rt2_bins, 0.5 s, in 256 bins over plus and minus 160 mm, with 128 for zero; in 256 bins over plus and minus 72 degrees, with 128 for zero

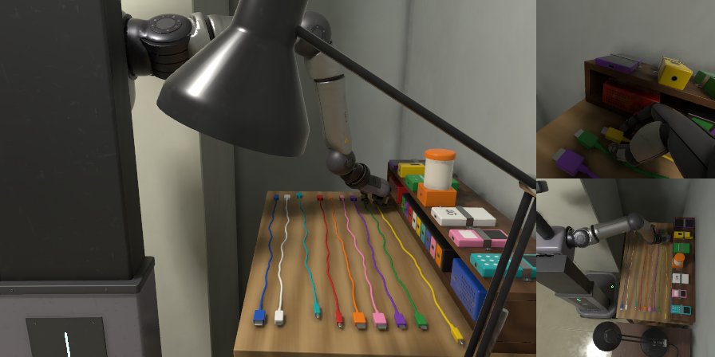R 295 -620 12, 59 -7 -81, -12 -99 0, 12, tips 13 22 105, 13 58 106, 5 36 62, -8 34 55. Base. Camera -808 -349 392, 96 1 -28, 0 -100 -1

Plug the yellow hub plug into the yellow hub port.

0 128 126 126 127 128 130 244 128 133 128 128 122 128 128 128 128 128 128 128 128 128 128
